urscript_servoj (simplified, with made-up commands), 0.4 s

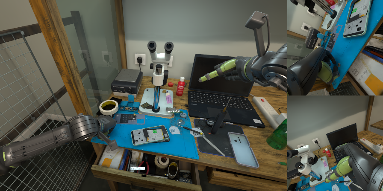R joints 78 44 -49 117 -132 87 -68, 549 -138 304, 45 62 -64, 80 -60 -1, 96, tips 15 -12 123, 21 106 124, 4 106 125, -13 107 122, -28 104 102. L joints 39 58 -51 127 30 -79 35, 448 248 6, 10 28 -96, -95 32 -1, 1, tips 18 -34 106, 19 -56 107, 7 -44 68, -10 -41 62, -22 -41 55. Torso joints 295. Camera 107 16 518, 78 14 -60, 18 -98 0
right: servoj([1.3670, 0.7758, -0.8548, 2.0411, -2.2989, 1.5201, -1.1846])
right: rq_move(0)
right: set_thumb([0.015, -0.012, 0.123])
right: set_index([0.021, 0.106, 0.124])
right: set_middle([0.004, 0.106, 0.125])
right: set_ring([-0.013, 0.107, 0.122])
right: set_little([-0.028, 0.104, 0.102])
left: servoj([0.6723, 1.0056, -0.8838, 2.2192, 0.5250, -1.3758, 0.6072])
left: rq_move(253)
left: set_thumb([0.018, -0.034, 0.106])
left: set_index([0.019, -0.056, 0.107])
left: set_middle([0.007, -0.044, 0.068])
left: set_ring([-0.010, -0.041, 0.062])
left: set_little([-0.022, -0.041, 0.055])
set_torso([0.295])

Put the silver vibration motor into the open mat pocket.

left: servoj([0.6328, 1.0046, -0.7943, 2.2516, 0.6011, -1.4269, 0.8283])
left: rq_move(223)
left: set_thumb([0.018, -0.027, 0.107])
left: set_index([0.018, -0.066, 0.108])
left: set_middle([0.006, -0.044, 0.075])
left: set_ring([-0.010, -0.041, 0.065])
left: set_little([-0.021, -0.040, 0.059])
